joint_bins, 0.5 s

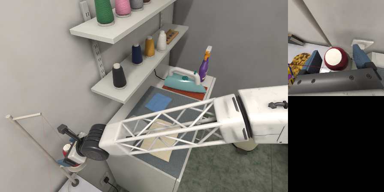R joints 52 30 9 79 0 8 0, 719 -910 245, 50 -64 -58, -79 -61 0, 81. Camera 691 -476 825, -47 -54 -69, -73 69 -4

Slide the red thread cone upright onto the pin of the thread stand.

128 101 133 154 127 124 129 220
